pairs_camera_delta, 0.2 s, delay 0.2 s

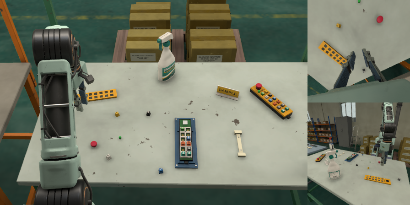R -283 3 1362, 4 69 73, -33 70 -64, 29. Base. Camera 1085, -3 -68 -73

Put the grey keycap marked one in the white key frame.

position x=-92 y=-24 z=+29 rotation rx=+0.5 ry=+2.8 rz=+3.2
